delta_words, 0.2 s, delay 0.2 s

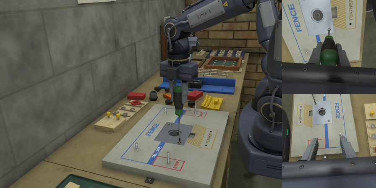R 156 271 1061, -27 74 -62, -91 1 41, 48. L 105 311 767, 1 100 1, 79 0 -61, 29. Base. Camera 503, -2 35 94, 100 6 0

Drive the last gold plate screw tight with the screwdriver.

R right 0 tipaway 0 L down 7 cw 17 close 29 B500500500
